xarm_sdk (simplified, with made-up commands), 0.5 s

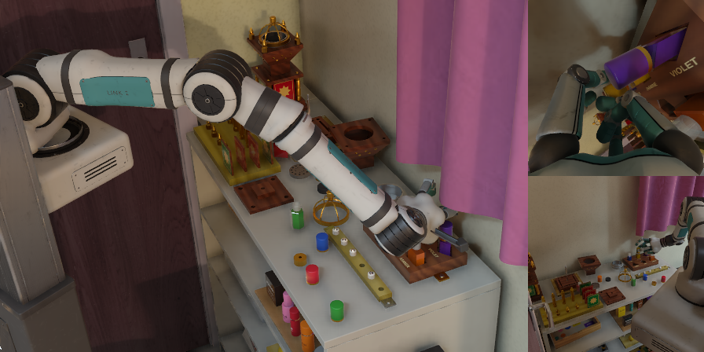R 572 -512 84, 83 32 -46, -47 84 -27, 30, tips 0 -26 147, -21 7 87, -9 -14 111, -15 21 146, -39 -13 146. Base. Camera -594 -1286 1115, 57 61 -55, 69 -72 -8
arm.set_servo_cartesian([571.8, -511.5, 84.3, -149.4, 57.5, -124.0])
arm.set_gripper_position(161)
arm.move_thumb(0.0, -26.2, 146.6)
arm.move_index(-21.5, 7.3, 87.2)
arm.move_middle(-9.5, -14.0, 111.5)
arm.move_ring(-15.3, 20.9, 146.4)
arm.move_little(-38.7, -13.0, 146.5)
base.move(0.0, 0.0, 0.0)

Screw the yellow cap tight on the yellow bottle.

arm.set_servo_cartesian([572.3, -511.7, 84.1, -149.3, 57.5, -124.1])
arm.set_gripper_position(38)
arm.move_thumb(0.0, -14.8, 146.2)
arm.move_index(-20.1, 6.6, 93.4)
arm.move_middle(-11.5, -16.4, 104.8)
arm.move_ring(-8.5, 11.2, 146.4)
arm.move_little(-38.6, -13.0, 146.4)
